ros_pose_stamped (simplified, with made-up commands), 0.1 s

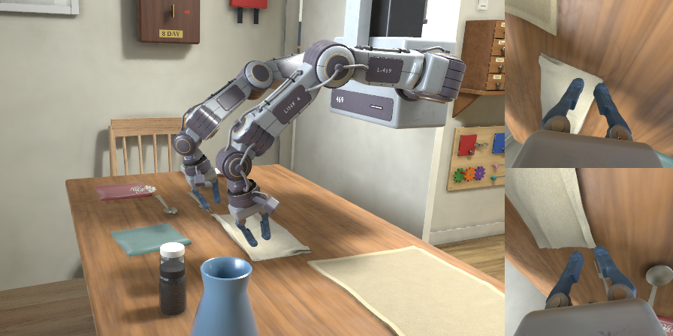R 428 -143 49, -36 1 -93, 93 -1 -36, 16. L 419 150 60, -35 0 -94, 94 0 -35, 16. Base. Camera 832 1038 463, -39 -89 -25, -92 40 3
right_pose: {position: {x: 0.4279, y: -0.1426, z: 0.0493}, orientation: {x: -0.701, y: -0.690, z: 0.126, w: 0.130}}
right_gripper: {position: 0.0164}
left_pose: {position: {x: 0.4187, y: 0.1504, z: 0.0603}, orientation: {x: -0.696, y: -0.696, z: 0.126, w: 0.126}}
left_gripper: {position: 0.0158}
base: {forward: 0.0000, left: 0.0000, turn_left: 0.000}

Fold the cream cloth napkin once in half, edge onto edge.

right_pose: {position: {x: 0.4133, y: -0.1614, z: 0.0616}, orientation: {x: -0.702, y: -0.702, z: 0.085, w: 0.086}}
left_pose: {position: {x: 0.3752, y: 0.1945, z: 0.0886}, orientation: {x: -0.702, y: -0.703, z: 0.081, w: 0.085}}
base: {forward: 0.0001, left: 0.0000, turn_left: 0.000}
